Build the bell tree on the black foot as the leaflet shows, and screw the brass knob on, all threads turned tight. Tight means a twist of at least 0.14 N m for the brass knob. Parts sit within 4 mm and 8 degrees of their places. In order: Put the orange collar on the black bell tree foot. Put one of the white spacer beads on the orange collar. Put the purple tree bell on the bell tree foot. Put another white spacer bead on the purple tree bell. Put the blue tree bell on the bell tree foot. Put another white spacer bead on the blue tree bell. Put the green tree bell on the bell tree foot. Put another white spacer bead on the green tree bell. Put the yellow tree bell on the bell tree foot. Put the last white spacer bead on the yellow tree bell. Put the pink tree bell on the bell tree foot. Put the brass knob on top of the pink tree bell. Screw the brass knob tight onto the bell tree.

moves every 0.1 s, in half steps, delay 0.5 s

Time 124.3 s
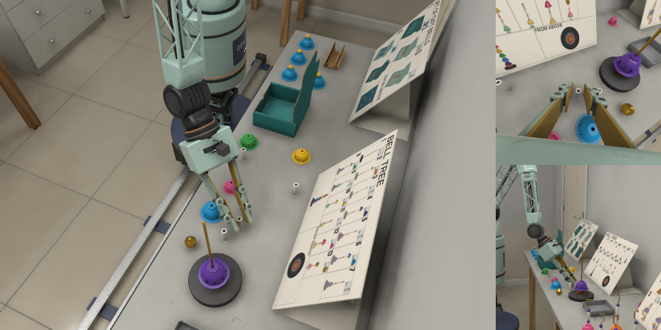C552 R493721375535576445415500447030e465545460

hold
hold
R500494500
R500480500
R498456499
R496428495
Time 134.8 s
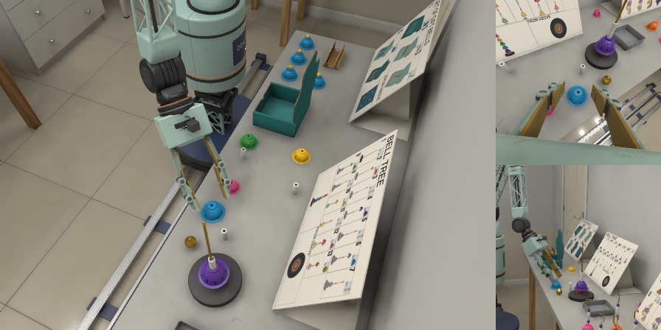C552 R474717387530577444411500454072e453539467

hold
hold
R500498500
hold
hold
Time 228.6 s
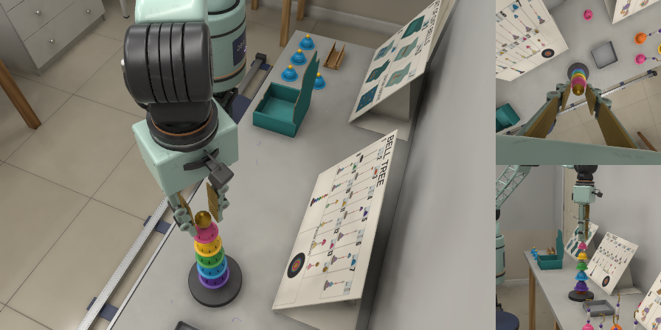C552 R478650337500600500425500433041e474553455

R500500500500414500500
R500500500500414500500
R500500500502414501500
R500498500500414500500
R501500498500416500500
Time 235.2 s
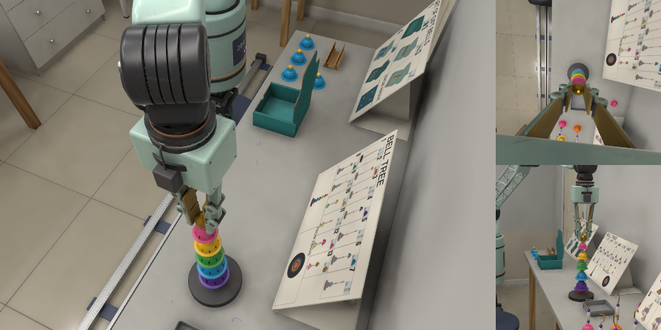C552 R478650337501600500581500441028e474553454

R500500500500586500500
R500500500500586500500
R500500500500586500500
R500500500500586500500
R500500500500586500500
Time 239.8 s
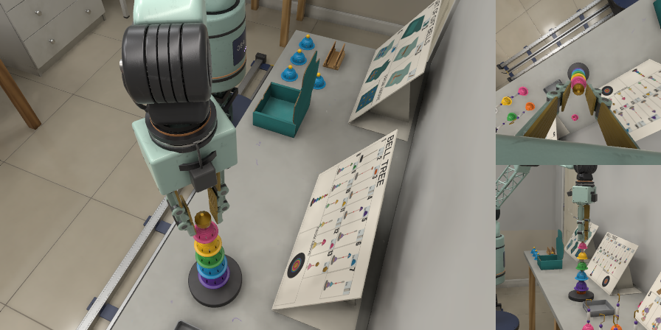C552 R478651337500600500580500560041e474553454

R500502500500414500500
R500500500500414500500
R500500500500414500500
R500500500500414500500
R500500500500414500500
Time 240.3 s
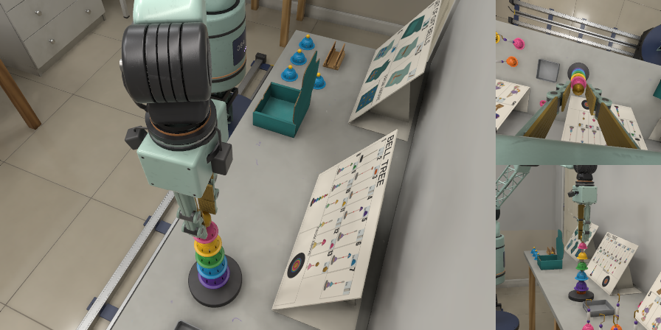C552 R478650337500600500516500599041e474553454

R500500500500414500500
R500500500500414500500
R500500500500430500500
R500500500500462500500
hold
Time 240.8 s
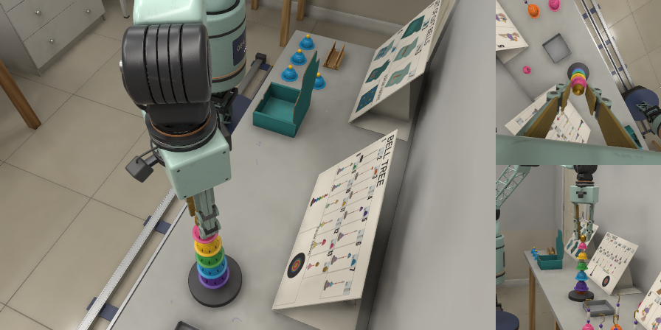C552 R478650337500600500442500581041e474553454

hold
hold
R500502500500502500482
R500500500
hold
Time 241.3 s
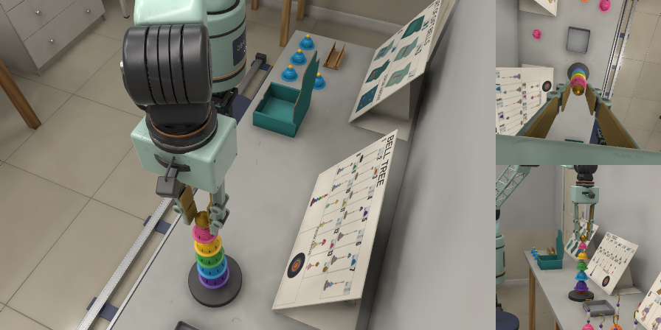C552 R478651337500600500407500538041e474553454

hold
hold
hold
R500500500500516500492
R500500500500548500500
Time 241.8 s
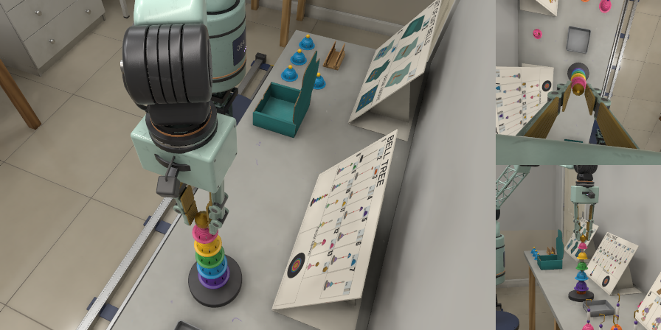C552 R478651337500600500408500539029e474553454

R500500500500574500500
R500500500500584500500
R500500500500586500500
R500500500500586500500
R500500500500586500500
R500500500500586500500
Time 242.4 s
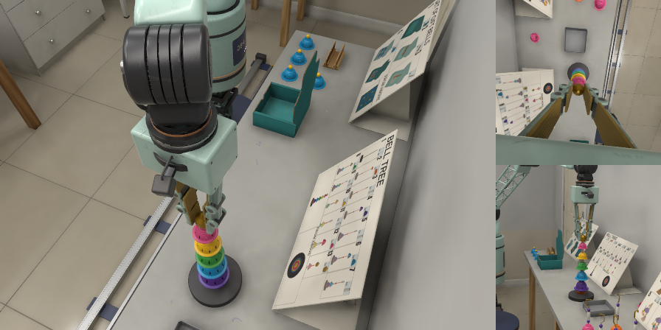C552 R478651337500600500419500558028e474553454

R500500500500586500500
R500500500500586500500
R500500500500586500500
R500500500500588500500
R500500500500588500500
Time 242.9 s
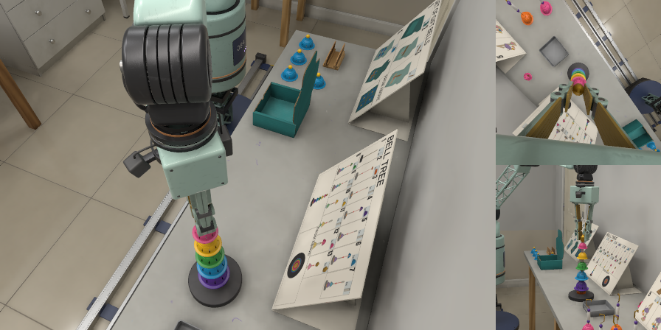C552 R478651337500600500482500598028e474553454

R500500500500586500500
R500500500500586500500
R500500500500586500500
R500500500500586500500
R500500500500586500500
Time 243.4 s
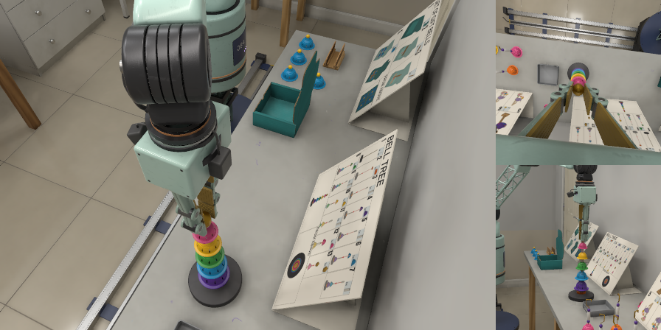C552 R478651337500600500556500583028e474553454

R498500499500586500500
R498500499500586500500
R498500499500586500500
R500500500500586500500
R500500500500586500500
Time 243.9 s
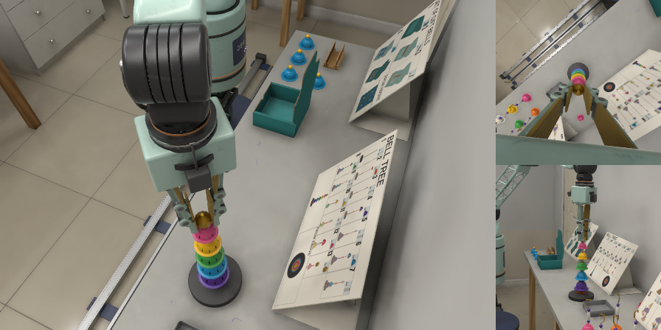C552 R478651337500600500598500520028e474553455

R500500500500586500500
R498500499500586500500
R498500499500586500500
R498500499500586500500
R498500499500586500500
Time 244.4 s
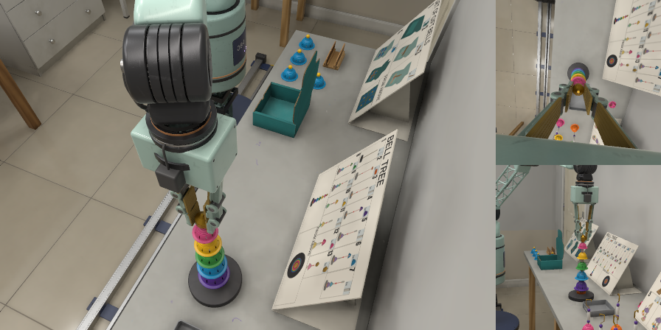C552 R478651337500600500584500445028e474553455

R498500499500588500500
R498500499500586500500
R498500499500586500500
R498500499500586500500
R498500499500586500500
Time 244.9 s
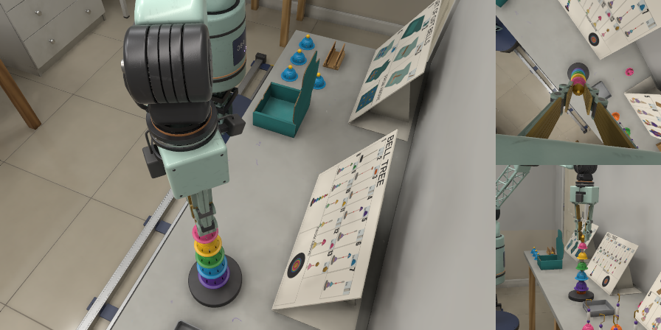C552 R478651337500600500522500402028e474553454

R498500499500586500500
R500500500500586500500
R500500500500586500500
R500500500500580500500
R498500499500552500500
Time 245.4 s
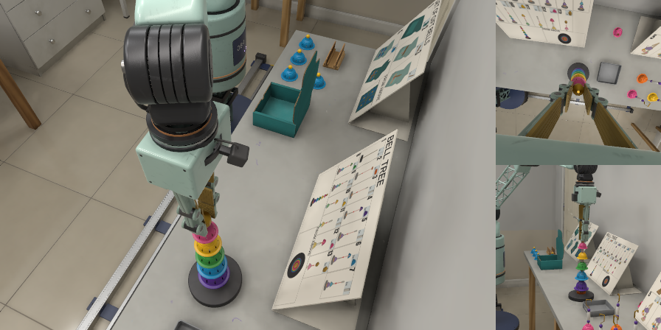C552 R478651337500600500447500415028e474553454

hold
hold
R500500500500500500500
hold
hold
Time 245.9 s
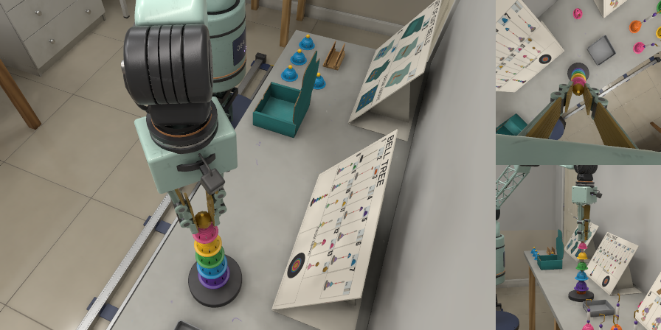C552 R478651337500600500404500473028e474553454

R500500500500500500512
hold
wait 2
R500500500500494500500
R500500500500466500500
R500500500500434500500
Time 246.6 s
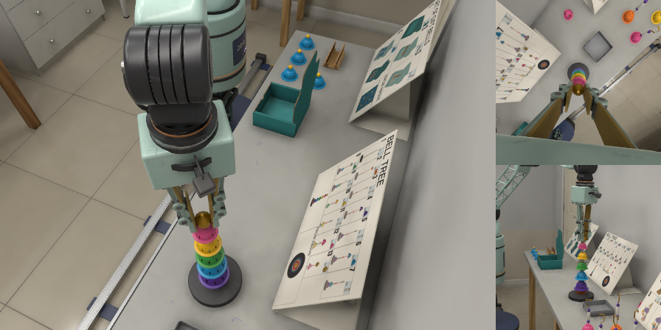C552 R478651337500600500403500477033e474553454

R500500500500416500500
R500500500500414500500
R500500500500414500500
R500500500500414500500
R500500500500414500500
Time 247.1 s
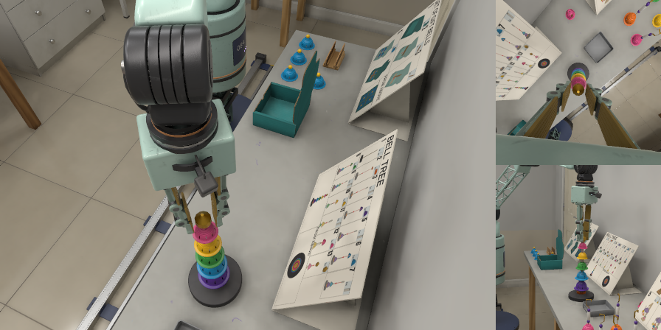C552 R478651337500600500407500462041e474553454

R500500500500414500500
R500500500500414500500
R500500500500414500500
R500500500500414500500
R500500500500414500500
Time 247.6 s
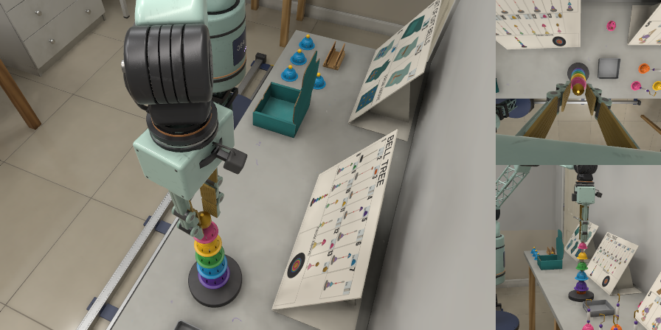C552 R478651337500600500460500408041e474553454

R498500499500414500500
R498500499500414500500
R500500500500414500500
R502500501502414501500
R500500500502414501500
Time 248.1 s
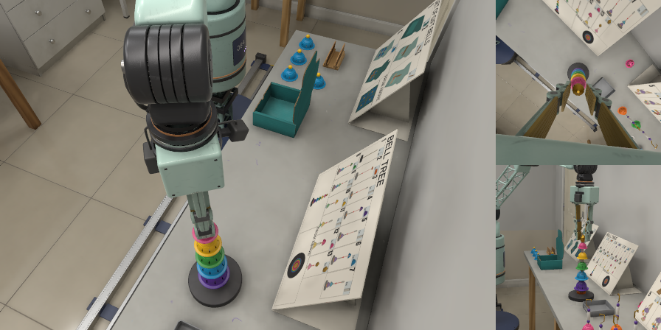C552 R478651337500600500536500407041e474553454

R500500500500414500500
R499500502500414500500
R500498500500414500500
R501500498500414500500
R500500500500414500500
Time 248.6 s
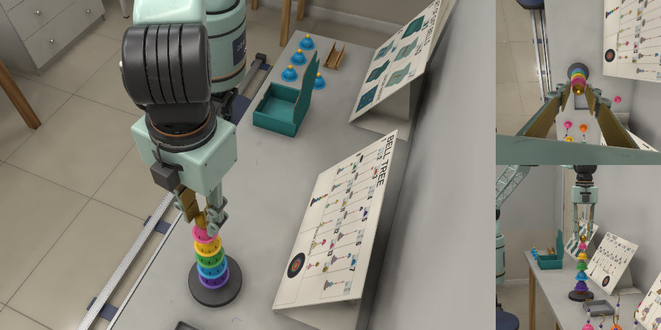C552 R478651337500600500591500459041e474554454

R499500502500416500500
R500502500500414500500
R500502500500414500500
R500500500500414500500
R500498500500416500500
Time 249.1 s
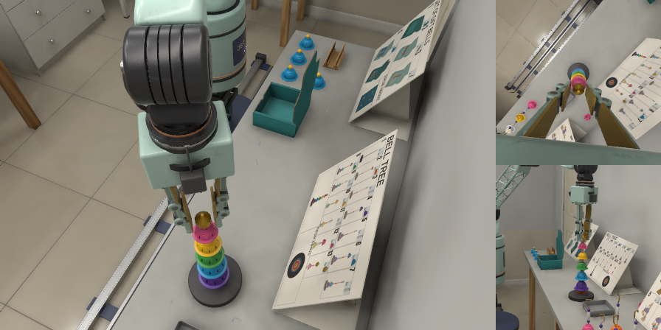C552 R478651337500600500594500535041e474553454

R500500500500414500500
R500500500500414500500
R500500500500414500500
R500500500500414500500
R500500500500414500500
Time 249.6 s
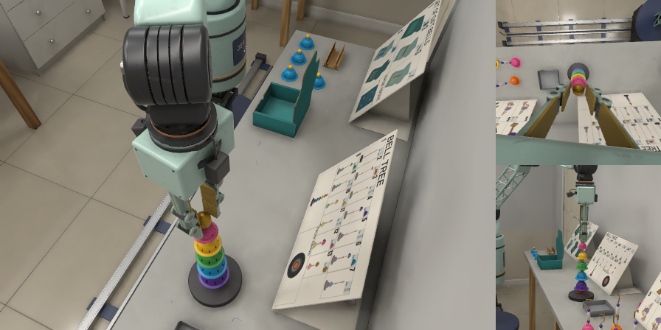C552 R478651337500600500543500590041e474553454

R500500500500414500500
R500500500500414500500
R500500500500414500500
R500500500500416500500
R500500500500436500500
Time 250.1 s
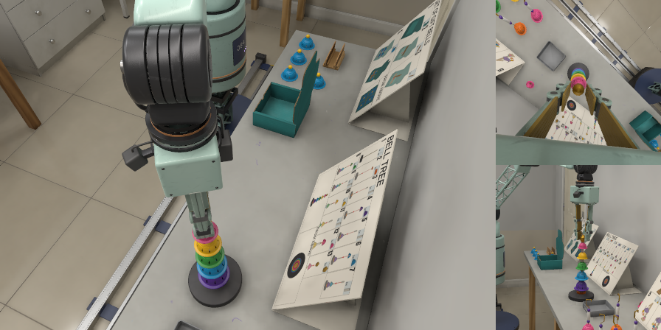C552 R478651337500600500468500595041e474553454

R500500500500470500500
hold
R500500500500500500500
hold
R500500500500500500482
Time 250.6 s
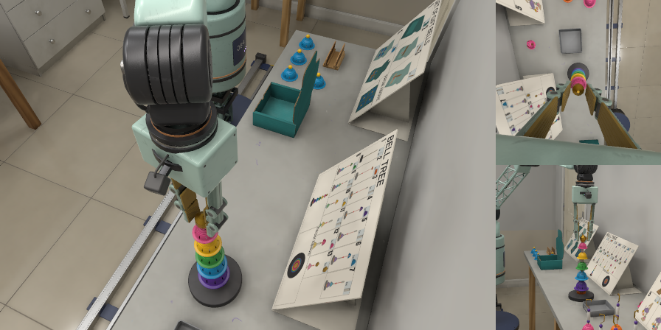C552 R478651337500600500411500546041e474553454

hold
hold
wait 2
R500500500500522500500
R500500500500556500500
R500500500500580500490
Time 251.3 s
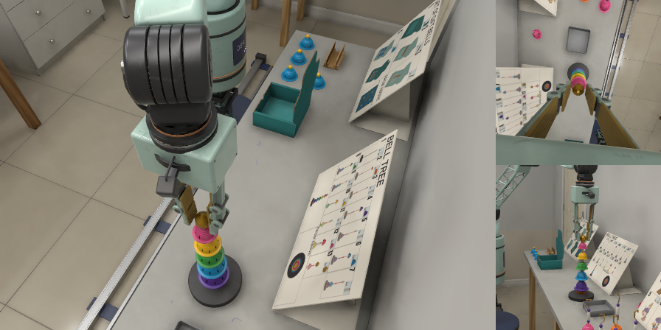C552 R478651337500600500408500539030e474553454

R500500500500586500500
R500500500500586500500
R500500500500584500500
R500500500500586500500
R500500500500586500500
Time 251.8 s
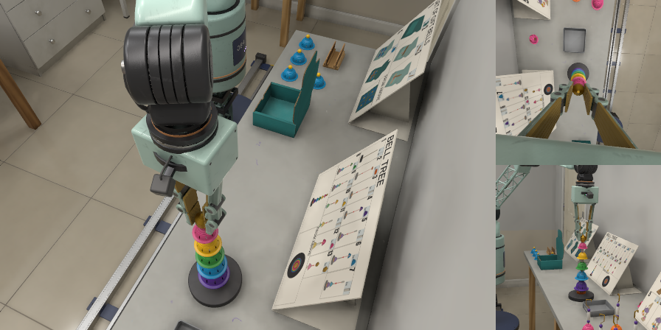C552 R478651337500600500421500561028e474553454

R500500500500586500500
R500500500500586500500
R500500500500586500500
R500500500500586500500
R500500500500586500500
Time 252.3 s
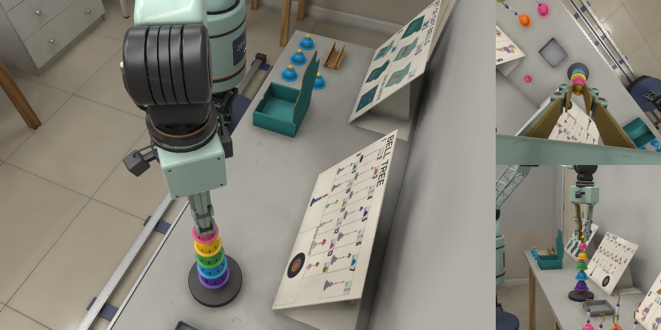C552 R478651337500600500486500599028e474554454

R501500498500586500500
R501500498500586500500
R501500498500586500500
R500500500500586500500
R499500497500586500500
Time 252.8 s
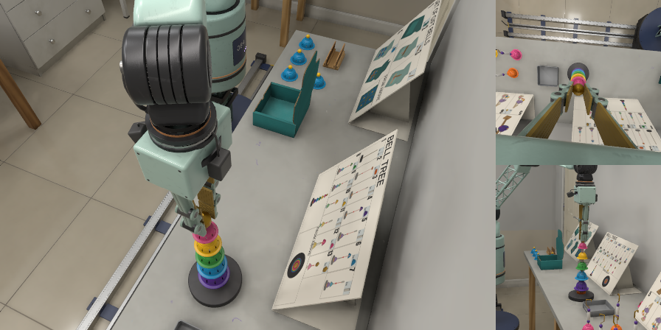C552 R478651337500600500559500581028e474553454

R499500497500586500500
R499500497500584500500
R500500500499586502500
R500500500499586502500
R498500499500586500500
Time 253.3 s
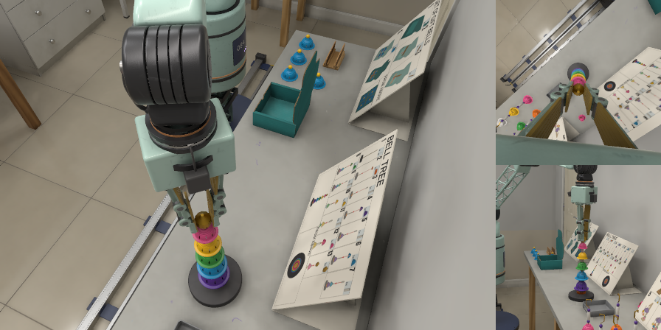C552 R478651337500600500599500516028e474553454

R498500499500586500500
R498500499500586500500
R498500499500586500500
R498500499500586500500
R498500499500586500500
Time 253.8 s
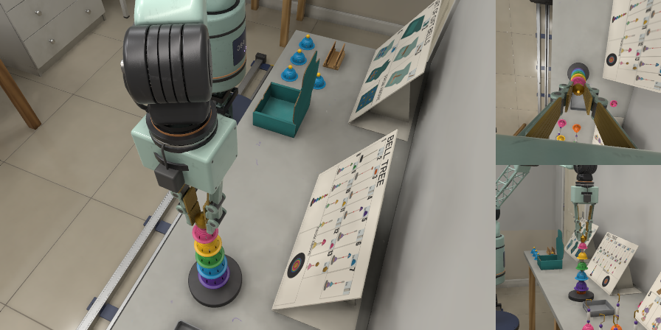C552 R478651337500600500582500443028e474553454

R498500499500586500500
R498500499500586500500
R500500500500586500500
R498500499500586500500
R498500499500586500500
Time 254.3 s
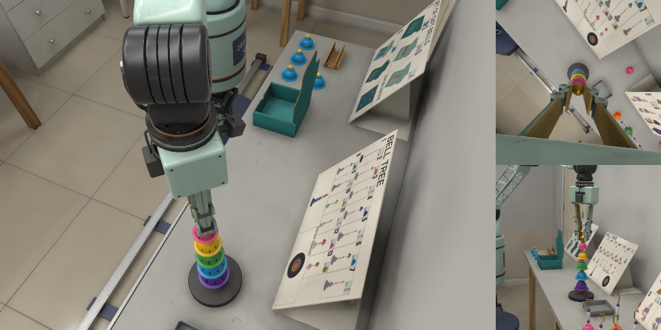C552 R478651337500600500518500402028e474553454

R498500499500586500500
R498500499500586500500
R500500500500586500500
R500500500500574500500
R500500500500544500500
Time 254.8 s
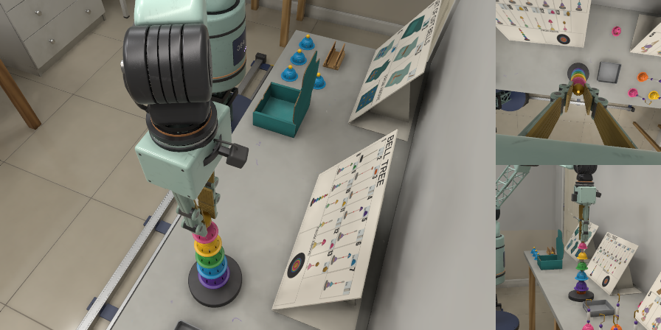C552 R478651337500600500444500417028e474553454

hold
hold
R498500499500500500512
hold
hold
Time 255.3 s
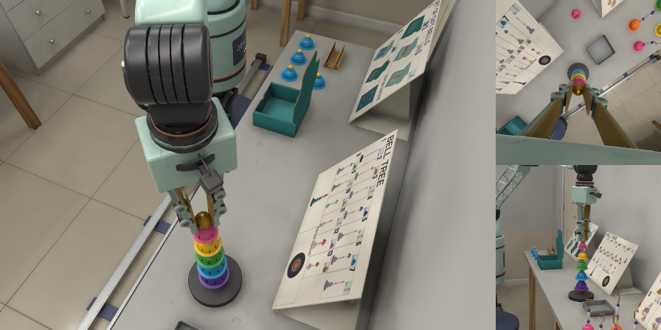C552 R478651337500600500404500473028e474553454

R500500500
R502500501500498500500
R502500501500474500500
R500500500500442500500
R500500500500420500500
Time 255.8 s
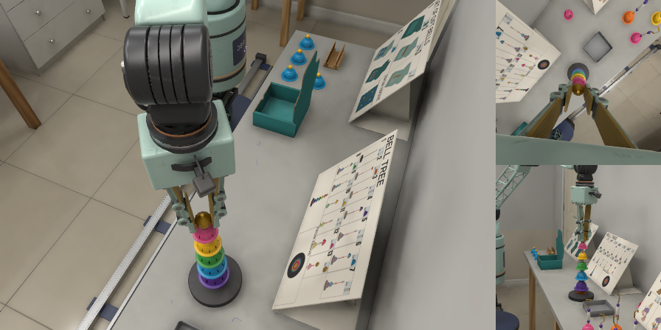C552 R478651337500600500403500476040e474553454

R500500500500414500500
R500500500500414500500
R500500500500414500500
R500500500500414500500
R500500500502414501500
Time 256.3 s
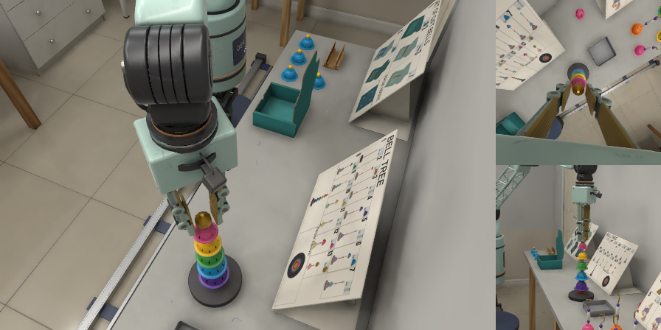C552 R478651337500600500417500445040e474553454

R500500500502414501500
R500502500500416500500
R500500500500416500500
R500498500500414500500
R500500500500414500500
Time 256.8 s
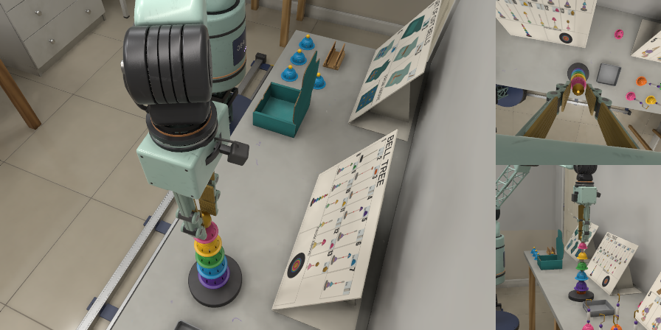C552 R478651337500600500479500402040e474553454

R499500502500414500500
R500500500500414500500
R501500498500414500500
R500500500500416500500
R500500500500416500500
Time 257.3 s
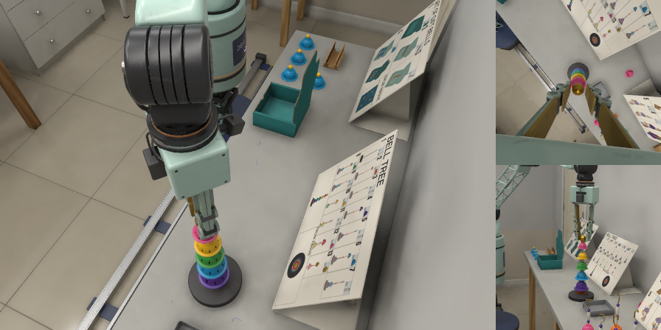C552 R478651337500600500553500415041e474553454

R500500500500414500500
R498500499500414500500
R500500500500414500500
R500500500500414500500
R500500500500414500500
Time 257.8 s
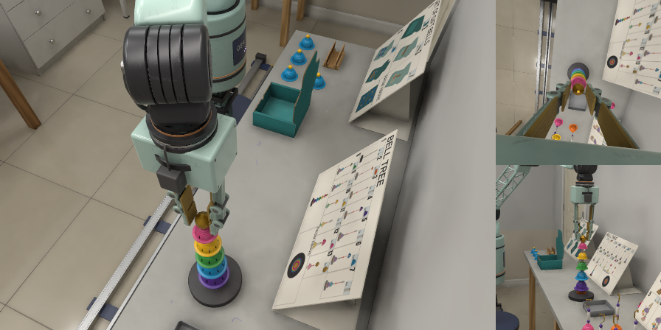C552 R478651337500600500597500476040e474553454

R500500500500414500500
R500502500500416500500
R500502500500414500500
R500500500500414500500
R500498500500414500500
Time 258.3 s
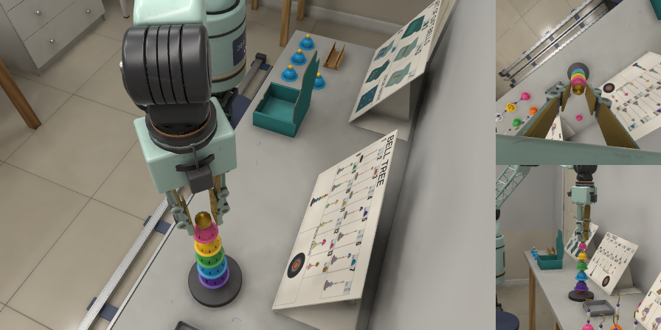C552 R478651337500600500586500551040e474553454

R500500500500414500500
R500500500500416500500
R500500500500416500500
R500500500500414500500
R500500500500414500500
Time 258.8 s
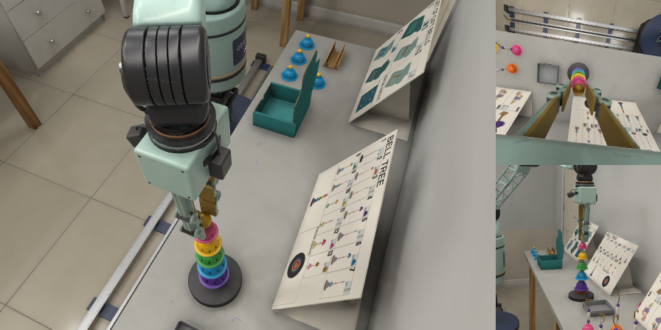C552 R478651337500600500526500597040e474554454

R500500500500414500500
R500500500500414500500
R500500500500414500500
R500500500500428500500
R500500500500460500500
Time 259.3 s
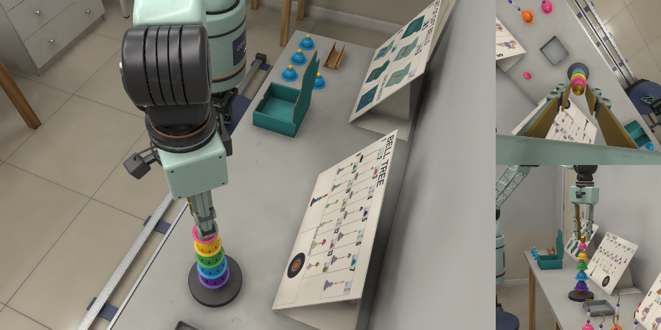C552 R478651337500600500451500587040e474554454

hold
R500500500500500500500
hold
R500500500500500500483
hold
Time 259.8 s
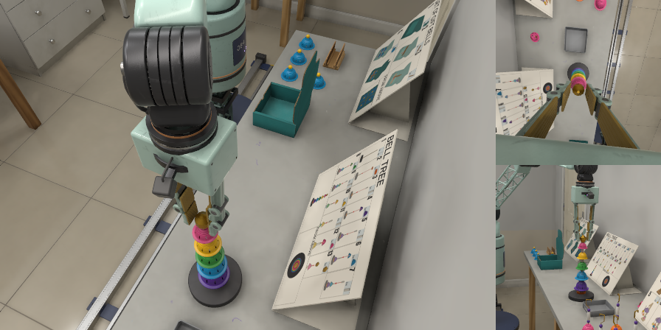C552 R478651337500600500409500540040e474554454

hold
hold
hold
hold
R500500500500512500492
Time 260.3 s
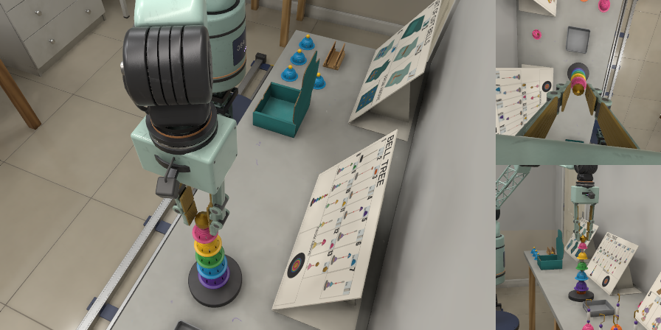C552 R478651337500600501408500540030e474554454

R499500502500544500500
R499500502500574500500
R499500502500586500500
R500500500500588500500
R500500500500588500500
R500500500500586500500
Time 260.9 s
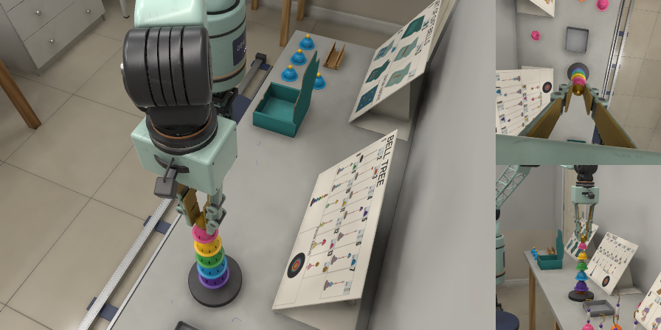C552 R478651337500600500414500551029e474554454

R500500500499586502500
R500500500499586502500
R500500500500588500500
R500500500500588500500
R500500500500586500500
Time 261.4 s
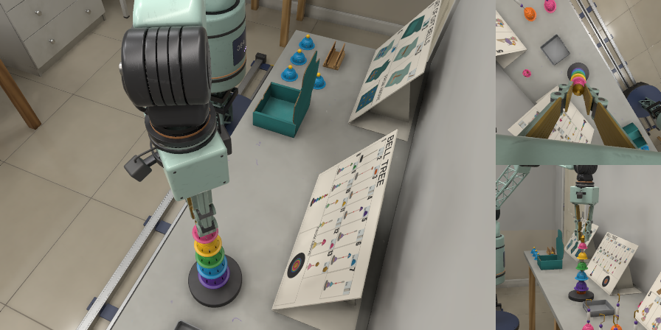C552 R478651337500600500475500597028e473554454

R500500500500586500500
R500500500500586500500
R500500500500586500500
R500500500500586500500
R500500500500588500500
